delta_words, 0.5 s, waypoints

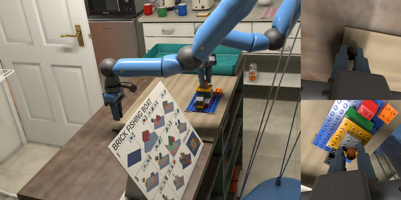R 170 670 1411, 0 100 1, 92 0 40, 24. L -221 728 1271, 0 100 0, 36 0 93, 14. Base. Camera 1657, -5 46 88, 99 11 0

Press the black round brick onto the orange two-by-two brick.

R left 4 up 30 away 41 tipleft 2 open 38 L right 75 up 28 away 32 tipaway 0 close 14 B500500500
